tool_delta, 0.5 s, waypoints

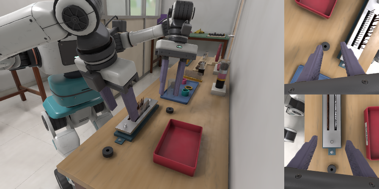R -48 233 361, 18 92 35, 82 6 -57, 66. L 98 240 495, -11 96 -24, -98 -15 -13, 42. Base. Camera 326, 1 45 89, 100 -2 0

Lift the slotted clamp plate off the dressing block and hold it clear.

R578488550502529483500 L480543458488526545500 B500500500
